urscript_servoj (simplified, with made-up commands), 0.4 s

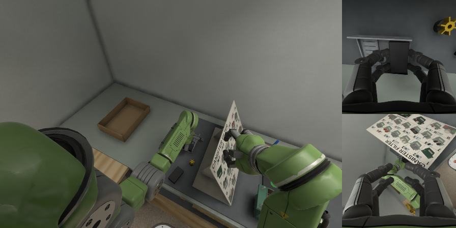R joints -28 -43 88 106 122 145 -53, 409 -23 1200, 57 30 -77, -71 -29 -64, 25, tips 18 -20 147, 18 20 146, -18 20 147, -18 -20 147. L joints -4 0 44 53 144 111 148, 555 170 844, 10 0 -100, -100 0 -10, 36, tips 18 26 146, 18 -26 146, -18 -26 146, -18 26 146. Torso joints 774. Base. Camera 104 36 1620, 60 31 -74, 46 -89 0
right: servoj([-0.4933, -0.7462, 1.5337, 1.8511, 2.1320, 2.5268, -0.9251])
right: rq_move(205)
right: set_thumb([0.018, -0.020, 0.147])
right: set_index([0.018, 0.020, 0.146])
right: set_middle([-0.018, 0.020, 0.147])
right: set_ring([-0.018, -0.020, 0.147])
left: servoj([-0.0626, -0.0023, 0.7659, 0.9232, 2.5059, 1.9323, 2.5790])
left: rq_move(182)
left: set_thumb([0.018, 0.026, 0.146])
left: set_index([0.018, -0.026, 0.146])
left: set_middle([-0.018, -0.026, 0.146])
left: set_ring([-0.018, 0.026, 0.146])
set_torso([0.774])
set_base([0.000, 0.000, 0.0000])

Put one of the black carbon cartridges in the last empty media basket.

right: servoj([-0.4939, -0.7471, 1.5338, 1.8521, 2.1316, 2.5269, -0.9250])
right: set_index([0.018, 0.020, 0.147])
right: set_middle([-0.018, 0.021, 0.147])
left: servoj([-0.0624, 0.0059, 0.7519, 0.9184, 2.5148, 1.9140, 2.5876])
left: rq_move(212)
left: set_thumb([0.018, 0.011, 0.142])
left: set_index([0.018, -0.004, 0.139])
left: set_middle([-0.018, -0.004, 0.138])
left: set_ring([-0.018, 0.005, 0.140])
set_base([0.000, 0.000, 0.0002])
